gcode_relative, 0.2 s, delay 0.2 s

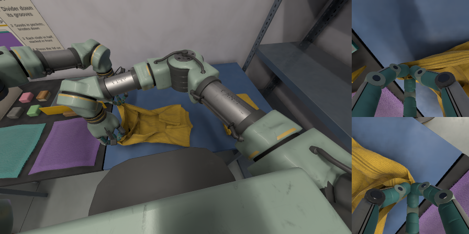R 371 177 78, 0 0 -100, 3 100 0, 0, tips 0 -8 147, 6 4 147, -3 7 145. L 574 168 76, 0 0 -100, -3 -100 0, 2, tips 0 7 147, 9 -5 148, -9 -6 146. Base. Head -12 54. Camera 98 -12 550, 57 -12 -82, -20 -98 0

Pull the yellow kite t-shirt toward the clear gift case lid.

T1 G91 G1 X0.8 Y4.7 Z-13.6 A0.0 B0.0 C0.0 S34.5
T2 G91 G1 X0.5 Y4.5 Z-13.1 A0.0 B0.0 C0.0 S34.5
